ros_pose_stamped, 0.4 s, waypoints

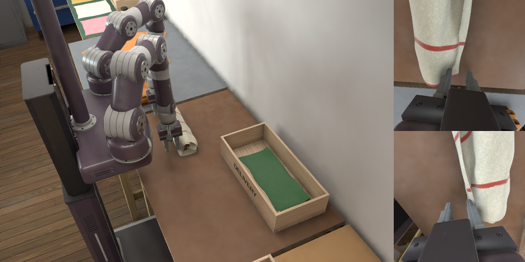R 247 48 841, 0 0 -100, 100 -9 0, 35. L 277 317 831, 0 0 -100, -100 9 0, 35. Base. Camera -11 -1060 1923, 24 71 -66, 93 -37 -6
right_pose: {position: {x: 0.2473, y: 0.0483, z: 0.8411}, orientation: {x: -0.737, y: -0.676, z: -0.001, w: 0.000}}
right_gripper: {position: 0.0354}
left_pose: {position: {x: 0.2773, y: 0.3174, z: 0.8312}, orientation: {x: 0.675, y: -0.737, z: 0.001, w: 0.001}}
left_gripper: {position: 0.0352}
base: {forward: 0.0000, left: 0.0000, turn_left: 0.000}

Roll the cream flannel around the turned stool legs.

right_pose: {position: {x: 0.2410, y: 0.0486, z: 0.8271}, orientation: {x: -0.737, y: -0.675, z: -0.002, w: -0.001}}
left_pose: {position: {x: 0.2747, y: 0.3163, z: 0.8332}, orientation: {x: 0.675, y: -0.738, z: -0.001, w: 0.000}}
base: {forward: 0.0008, left: 0.0000, turn_left: 0.000}
